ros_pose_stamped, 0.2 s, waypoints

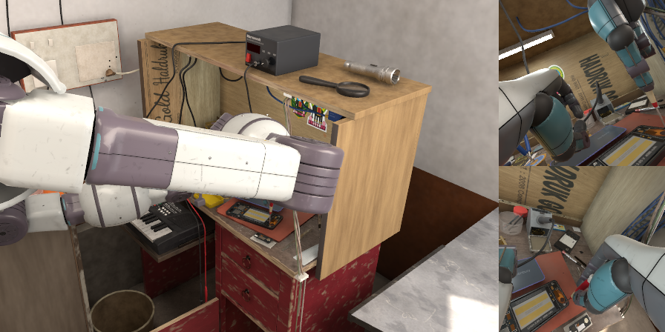R 744 -19 864, 8 1 -100, 81 -59 6, 0, tips 22 44 153, 25 70 155, 9 56 79. L 793 100 830, 72 -25 -65, -66 5 -75, 0, tips 24 -45 133, 27 -72 135, 9 -54 93. Base. Camera -74 -853 1592, 58 66 -47, 76 -65 3
right_pose: {position: {x: 0.7436, y: -0.0188, z: 0.8635}, orientation: {x: 0.891, y: 0.452, z: 0.039, w: 0.012}}
right_gripper: {position: 0.0000}
right_thumb: {thumb_x: 0.0222, thumb_y: 0.0438, thumb_z: 0.1529}
right_index: {index_x: 0.0246, index_y: 0.0700, index_z: 0.1549}
right_middle: {middle_x: 0.0088, middle_y: 0.0557, middle_z: 0.0788}
left_pose: {position: {x: 0.7934, y: 0.1001, z: 0.8299}, orientation: {x: -0.589, y: 0.693, z: -0.359, w: 0.211}}
left_gripper: {position: 0.0000}
left_thumb: {thumb_x: 0.0241, thumb_y: -0.0450, thumb_z: 0.1333}
left_index: {index_x: 0.0269, index_y: -0.0717, index_z: 0.1355}
left_middle: {middle_x: 0.0086, middle_y: -0.0543, middle_z: 0.0929}
base: {forward: 0.0000, left: 0.0000, turn_left: 0.000}

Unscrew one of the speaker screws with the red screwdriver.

right_pose: {position: {x: 0.7416, y: -0.0180, z: 0.8623}, orientation: {x: 0.948, y: 0.314, z: 0.031, w: 0.030}}
right_thumb: {thumb_x: 0.0244, thumb_y: 0.0570, thumb_z: 0.1488}
right_index: {index_x: 0.0263, index_y: 0.0558, index_z: 0.1500}
right_middle: {middle_x: 0.0088, middle_y: 0.0557, middle_z: 0.0787}
left_pose: {position: {x: 0.7930, y: 0.0999, z: 0.8289}, orientation: {x: -0.589, y: 0.693, z: -0.359, w: 0.211}}
left_thumb: {thumb_x: 0.0237, thumb_y: -0.0446, thumb_z: 0.1335}
left_index: {index_x: 0.0267, index_y: -0.0719, index_z: 0.1356}
left_middle: {middle_x: 0.0083, middle_y: -0.0544, middle_z: 0.0924}
base: {forward: -0.0001, left: -0.0001, turn_left: 0.000}
